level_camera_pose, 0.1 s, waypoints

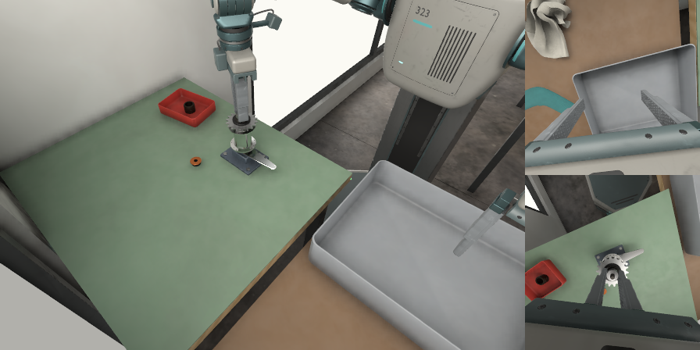R -54 452 596, 0 100 0, 30 0 -95, 25. L 358 438 178, 0 100 0, -67 0 74, 128. Base. Camera 1459, 0 75 66, 100 1 0
R487613399500600500530500405025 L590609295500600500433500574128 B500500500

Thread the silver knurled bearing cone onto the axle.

R487613399500600500447500415000 B501500500
